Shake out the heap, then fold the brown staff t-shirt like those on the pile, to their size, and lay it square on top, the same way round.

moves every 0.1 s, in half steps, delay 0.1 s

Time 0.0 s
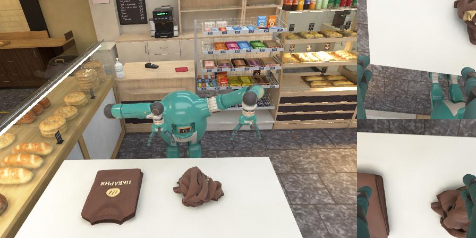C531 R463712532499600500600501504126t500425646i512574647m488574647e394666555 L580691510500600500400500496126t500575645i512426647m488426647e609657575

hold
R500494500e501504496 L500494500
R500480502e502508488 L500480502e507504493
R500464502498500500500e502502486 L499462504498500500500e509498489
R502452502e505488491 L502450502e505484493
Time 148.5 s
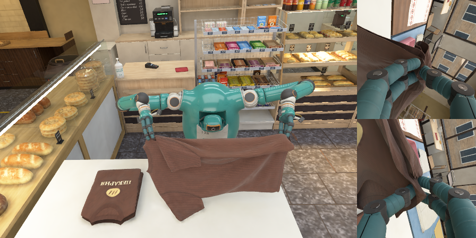C531 R459660477522542412481414454000t500494646i512509648m488506647e406673578 L611660466468542415514413452000t500511645i512497646m488497648e681651569

Re513568449
R500498500500500500500e519564449
Re520552457
R500500500
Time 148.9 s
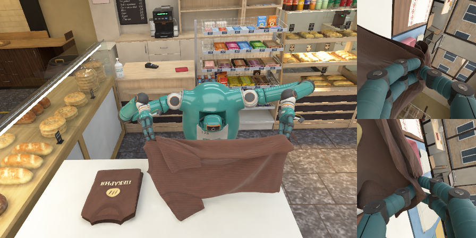C531 R459660477522542412481414454000t500494646i512509648m488506647e409687568 L611660466468542415514413452000t500511645i512497646m488497648e681651569

hold
hold
hold
hold
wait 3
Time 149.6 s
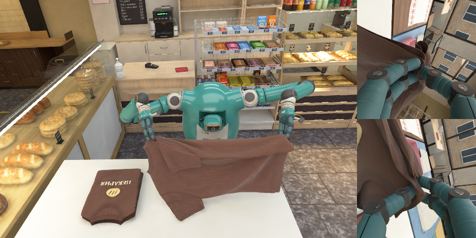C531 R459660477522542412481414453000t500494646i512509648m488506647e409687567 L611660466468542415514414452000t500511645i512497646m488497648e681652569

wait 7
R499470482498500498500 L501470480498500502500
R498442462496498498500 L502442462496500504500
R499430452496498498500 L501432452496500502500
R497432452496500498500 L499434452496500502500
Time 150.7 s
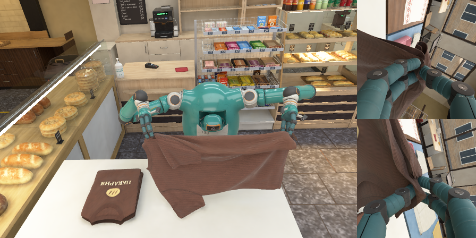C531 R459651470523541412480413455000t500494646i512509648m488506647e411681560 L611651460467540415515413453000t500511645i512497646m488497648e679658558

R496430456494500498500 L497430454494500502500
R498432458494500498500 L499430456494500502500
R497432456494500498500 L499432456494500502500
R497436452494500498500 L499438454494498502500
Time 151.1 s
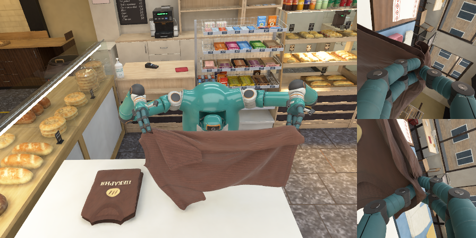C531 R458635460524537410479412458000t500494646i512509648m488506647e416672550 L611635450465536414516412456000t500511645i512497646m488497648e673659543

R497462448494500498500 L499462448494498502500
R497488444 L499488442
R497502440496502500500 L499500440496498500500
R497500440494502500500 L499500442494498500500
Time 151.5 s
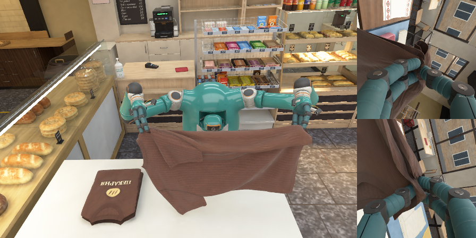C531 R458631448524534409478411460000t500494646i512509648m488506647e422669542 L610630437466534412517411459000t500511645i512497646m488497648e666659533

R497500442494502500500 L499500442494500502500
R497500442494502500500 L499500440496500502500
R497500440 L499500440496498500500
R497502440496500500500 L497502440494498500500
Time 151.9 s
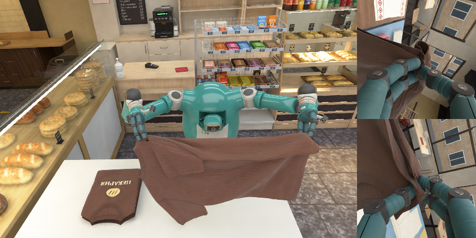C531 R457630435523531408478410464000t500494646i512509648m488506647e428669535 L609630424466531411518409462000t500511645i512497646m488497648e659660526

R495502442494500500500 L497502440494498500500
R497500442494502500500 L499500442496498500500
R497500440496502500500 L499500442496498500500
R497500440496502500500 L499500440
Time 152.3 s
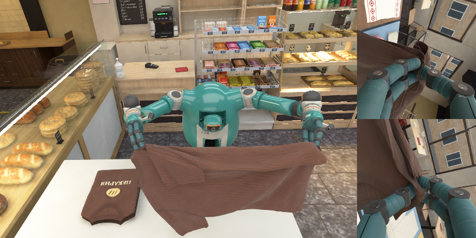C531 R456631422523528407478408466000t500494646i512509648m488506647e435666528 L609630411466528410519408465000t500511645i512497646m488497648e651660519

R497502442496502500500 L497502440496500500500
R497502446496500500500 L497502446494500500500
R498510464 L498512466498498500500
R499520486500500500500 L501520486
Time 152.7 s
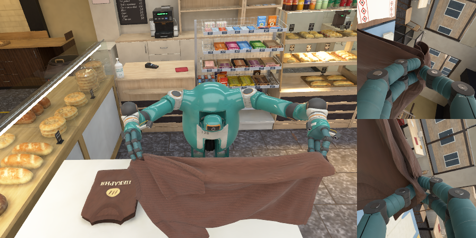C531 R456632410523526406478408468000t500494646i512509648m488506647e443663523 L608632400466526410519408467000t500511645i512497646m488497648e642659514

R498526498 L502524496502500500500
R498526498502500500500 L502526498
R498526498504500500500 L500526498504500500500
R500528500504500500500 L502528500504500500500
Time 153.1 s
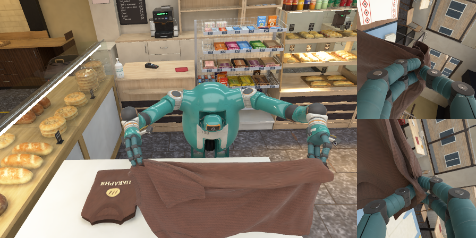C531 R455637410523528407478408467000t500494646i512509648m488506647e442666523 L608637399466528410518408465000t500511645i512497646m488497648e643661514

R501528518506500500500 L501528518508500500500
R502530536512498499500 L502530536512502499500
R501530546514498499500 L503530546512502499500t500485493i500509495m500514493
R501532548514498499500 L503532548514502499500t500483491i500512494m500516491
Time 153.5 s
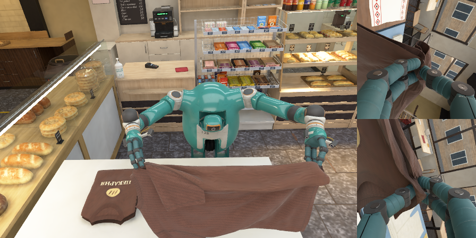C531 R456644416524535409478411460000t500494646i512509648m488506647e437671527 L608644405466534412518411458000t500511645i512497646m488497648e649664517

R503536550518496499500 L503536550518504499500t500480490i500514493m500518490
R503538552522494499500 L503538552522506499500t500478488i500516492m500520489
R501538554524494499500 L503540552524506501500t500475486i500518490m500522487
R501540554524494499500 L503538554524506501500t500473484i500520489m500524486
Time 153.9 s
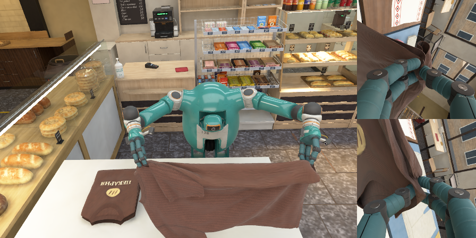C531 R456653427527548416479418446000t500494646i512509648m488506647e431674531 L609652417463547420515418445000t500510645i512497646m488498648e655666522

R501538554524494497500 L503540554524506499500
R503538552524494497500 L503538554524508499500
R503540552526494497500 L503538554526508501500
R503540554526492499500e479500521 L503540552526506501500
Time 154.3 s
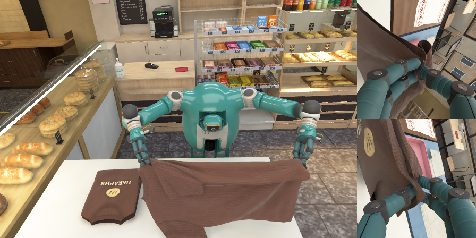C531 R457662439531561428480430432000t500494646i512509648m488506647e427676536 L610662429460561432512430430000t500510645i512497646m488498648e660666526

R501538554524492499500 L503540552524506501500
R503538552524494497500 L503540554524506499500
R503538552524494497500 L505536554524506499500
R503540554524494499500 L505540552524506499500
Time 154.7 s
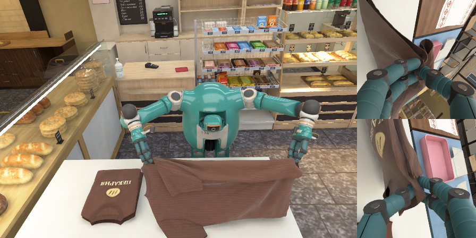C531 R458671451536573441482443419000t500494646i512509648m488506647e423677540 L610671441458572445508443418000t500510645i512497646m488498648e664667530

R503542552522496501500 L503542552522504499500
R503542550520496501500 L503542550520504497500
R503542552518496501500 L503542550518504497500
R503542552518496501500 L501542552518504497500t500475486i500518490m500522487
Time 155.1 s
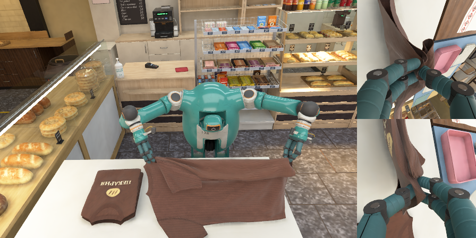C531 R459680463537581454485456411000t500494646i512509648m488506647e419680545 L611680452458580458505456410000t500510645i512497646m488498648e668669535

R503540550518496501500 L501542552518502495500t500479489i500515492m500519489
R503540550520496503500 L503542550518502495500t500477487i500517491m500521488
R503542550520496503500 L503542550520504497500t500478488i500516492
R503542550518496501500 L503542550520504497500t500477487i500517491
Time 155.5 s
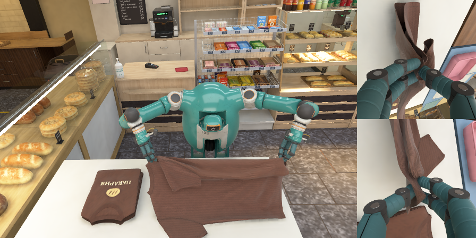C531 R459689474536587467488469406000t500494646i512509648m488506647e416683550 L612690464460587470502468405000t500510645i512497646m488497648e672670539

R501542552518498501500 L503542550518504495500t500482491i500513494m500517491
R503540548518498503500 L503538548516504495500t500487494i500508496m500513494
R502524528512498501500 L502524530510502497500
R501508510
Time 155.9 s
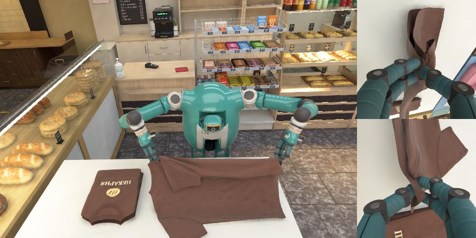C531 R460697484535591477490480403000t500494646i512509648m488506647e414685555 L612697473462590481499479402000t500510645i512497646m488497648e674670543

L500500500502500500500
hold
L500500500
hold
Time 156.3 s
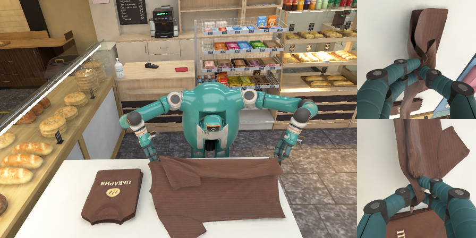C531 R460698484536591478490480403000t500494646i512509648m488506647e414685555 L612697473462591481499479402000t500510645i512497646m488497648e674670543

hold
hold
hold
hold
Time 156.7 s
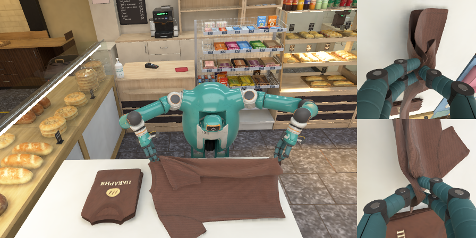C531 R460697484536591478490480403000t500494646i512509648m488506647e414685555 L612698473462591481499479402000t500510645i512497646m488497648e674670543

hold
hold
hold
hold
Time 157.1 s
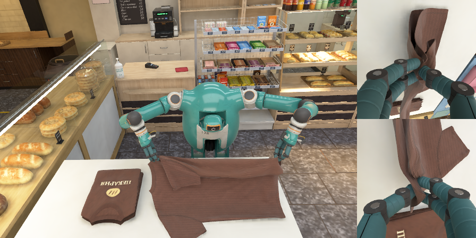C531 R460697484536591478490480403000t500494646i512509648m488506647e414685555 L612698473462591481499479402000t500510645i512497646m488497648e674670543

hold
hold
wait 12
R501520522504498502500 L501520524504500498500
R503542544506498504500 L503542546508502496500
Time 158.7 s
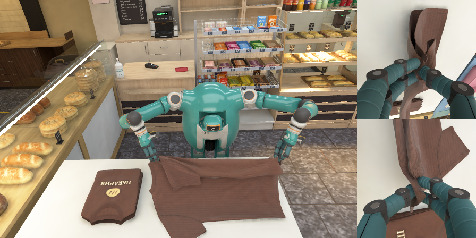C531 R460698484536591478490480402000t500494646i512509648m488506647e414685556 L612698474462591482499480402000t500510645i512497646m488497648e675670544

R503550554508500506500 L503550558508502494500
R503550554508500506500 L501548558508500494500
R503550552508498506500 L501548556508500496500
R503550552510498505500 L503550556508502496500
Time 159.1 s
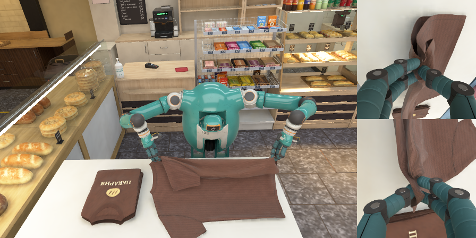C531 R460709496532593484491486401000t500494646i512509648m488506647e410688565 L613709486466593487497486401000t500510645i512497646m488497648e679669552

R503548552510498505500 L503550556508502494500t500486493i500510495m500514492
R503550552508498504500 L501550556510502493500t500487494i500509496m500513493
R503550552508500504500 L501548556510502493500
R503548550508500506500 L503548554508502494500
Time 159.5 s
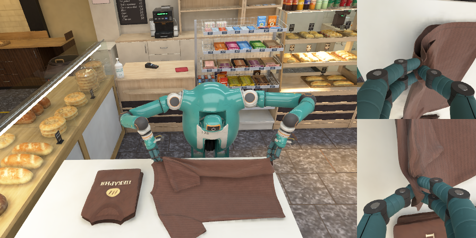C531 R461720508529595490493492401000t500494646i512509648m488506647e408691574 L613720498470595494496492400000t500510645i512497646m488497648e681668559

R503546544508498506500 L503546546506500494500
R502544538506498506500 L502544538504500494500
R502542534504500506500 L502542534504500494500
R502542534504500506500 L502542534504500496500
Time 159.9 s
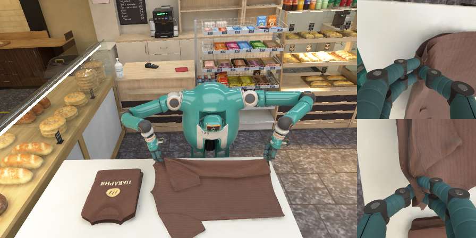C531 R462730517525597495494496400000t500494646i512509648m488506647e407692581 L614730508475597497495496400000t500510645i512497646m488497648e682667562

R502542534504500506500 L502542534504500496500
R504542534504500506500 L502542534504502494500
R504542534504500506500 L500542534504502494500
R502542534504500506500 L500542532504500494500
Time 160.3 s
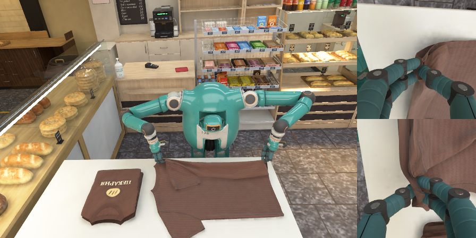C531 R462739524521598498494499400000t500494646i512509648m488506647e406694586 L614739516479598500494499400000t500510645i512497646m488497648e683669564

R502538528 L501538526
R501534522502498502500 L501534518502500496500
R501532518504498504500 L501530514504500496500
R501532516504500504500 L501530514504500496500
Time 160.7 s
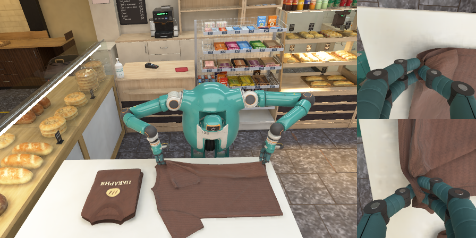C531 R462747530518598500494501400000t500494646i512509648m488506647e407696589 L614747521482598502494501400000t500510645i512497646m488497648e683673564

R501530518504500504500 L503530514502500496500
R501528518 L501530516502502498500e498510496
R501518510 L499518510502500498500
R500506504
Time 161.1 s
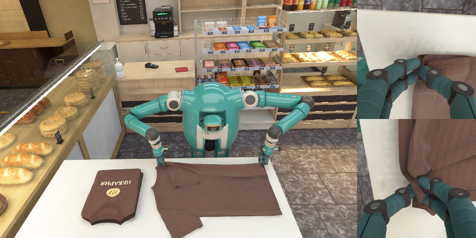C531 R463753534516599503494503400000t500494646i512509648m488506647e407698591 L615754524484599504494503400000t500510645i512497646m488497648e683675563

L500500500
hold
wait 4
E500507
E500530
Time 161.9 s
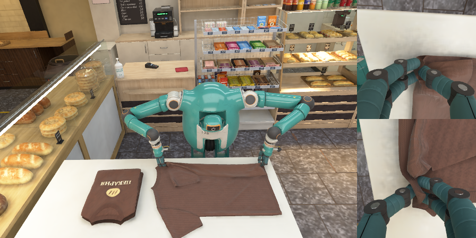C531 R463754534516599503494504400000t500494646i512509648m488506647e407698591 L615754524485599504495503400000t500510645i512497646m488497648e683676563

E500561
E500588
E500599
E500589
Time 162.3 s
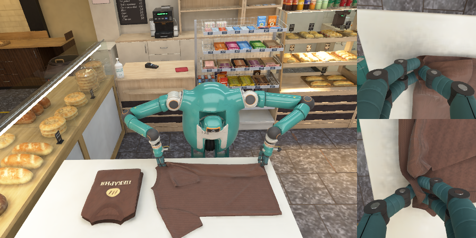C531 R463754534516599503494503400000t500494646i512509648m488506647e407698591 L615754524485599504495503400000t500510645i512497646m488497648e683676563

E500559
hold
hold
hold
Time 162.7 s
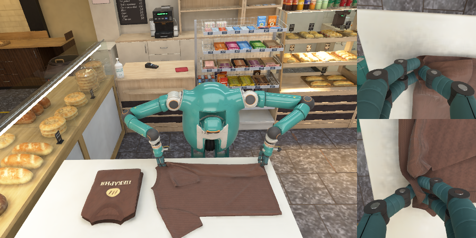C531 R463754534516599503494503400000t500494646i512509648m488506647e407698591 L615754524485599504495503400000t500510645i512497646m488497648e683675563

hold
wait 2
R501502512506500498500 L501500514506502504500
R501502522512500493500 L503502526512502507500
R499502526514500491500 L504502530514500507500
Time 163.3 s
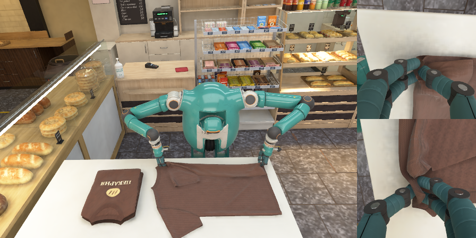C531 R463754536517598505494506400000t500494646i512509648m488506647e407697592 L615754526483598507494506400000t500510645i512497646m488497648e683674564

R499502526514498491500 L502502530514500507500
R499500526514498491500 L504502532514502507500
R499500526514500491500 L504502532514502507500
R502502528514500491500 L502502532514502507500
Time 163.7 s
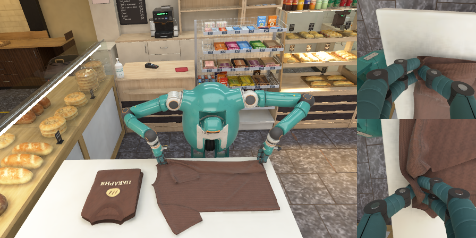C531 R463754541524596515496517401000t500494646i512509648m488506647e406696594 L615754533478596518492516402000t500510645i512497646m488497648e684672566

R501502524514498491500 L502502528514500507500
R501500514 L503502518
R500500506 L500500506
hold
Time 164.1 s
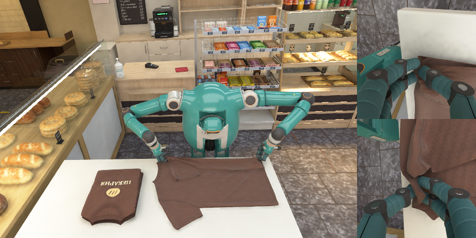C531 R463754546528593522498524403000t500494646i512509648m488506647e406696595 L616755538474593525492524403000t500510645i512497646m488497648e684671567

hold
R500500498
hold
hold
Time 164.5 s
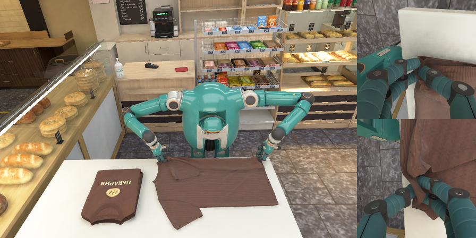C531 R463754546528593522498524403000t500494646i512509648m488506647e406696595 L616754538474593525492524403000t500510645i512497646m488497648e684671567

hold
Rt500526483i500476487m500480489 Lt500489495i500507496m500511494
Rt500512491i500488493m500492494 Lt500497498i500498499m500501497
Rt500492498i500506498m500508499 Lt500508500i500486501m500487499
Rt500482500i500514499m500517500 Lt500514501i500481501m500481499
Rt500481501i500516500m500518501 Lt500515501i500483501m500481500
Rt500487501m500512501 Lt500508500i500490500m500489500
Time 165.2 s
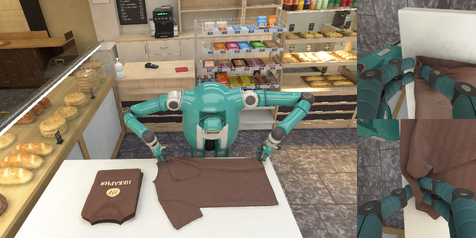C531 R463754546528593522498524403016t500483645i512516646m488516646e406696595 L616754538474593525492524403018t500519645i512483647m488484646e684671567

Rt500496500i500504500m500504500 Li500496500
Lm500499500
Rt500502500i500498500m500498500
Rt500507498i500494499m500495499
Rt500512496i500491497m500491497
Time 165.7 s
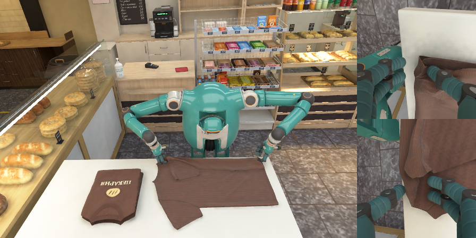C531 R463754546528593522498524403030t500476645i512523646m488523646e406696595 L616754538474593525492524403030t500524645i512477647m488477647e684671567

Rt500510497i500492498m500492498
Rt500494502i500504501m500504501
hold
Rt500492503m500507502
